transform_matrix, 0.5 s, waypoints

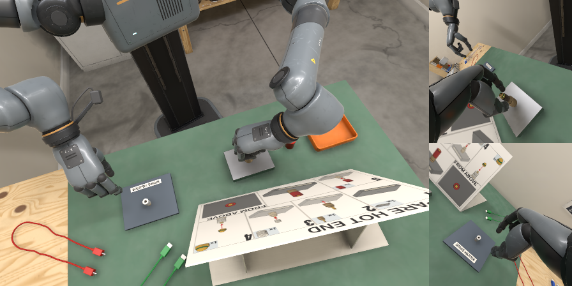R 482 -301 148, 5 -1 -100, 100 -8 5, 20, tips 17 21 124, 26 71 125, 6 44 75, -13 40 67. L 564 23 85, -3 -5 -100, 49 87 -6, 12, tips 17 -26 123, 25 -66 125, 6 -44 75, -13 -40 67. Base. Camera 782 -133 653, -45 14 -88, 50 86 -11
right matrix: 0.082 0.995 0.049 0.482 0.997 -0.081 -0.014 -0.301 -0.010 0.050 -0.999 0.148; gripper: 0.020; thumb: 0.017 0.021 0.124; index: 0.026 0.071 0.125; middle: 0.006 0.044 0.075; ring: -0.013 0.040 0.067
left matrix: -0.871 0.490 -0.030 0.564 0.491 0.870 -0.051 0.023 0.001 -0.059 -0.998 0.085; gripper: 0.012; thumb: 0.017 -0.026 0.123; index: 0.025 -0.066 0.125; middle: 0.006 -0.044 0.075; ring: -0.013 -0.040 0.067
base: 0.000 0.000 0.000

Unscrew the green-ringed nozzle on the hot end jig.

right matrix: 0.076 0.996 0.044 0.482 0.997 -0.076 -0.005 -0.302 -0.001 0.045 -0.999 0.148
left matrix: -0.431 0.901 -0.059 0.562 0.903 0.430 -0.016 0.021 0.011 -0.060 -0.998 0.088; gripper: 0.013; thumb: 0.017 -0.027 0.123; ring: -0.013 -0.041 0.066
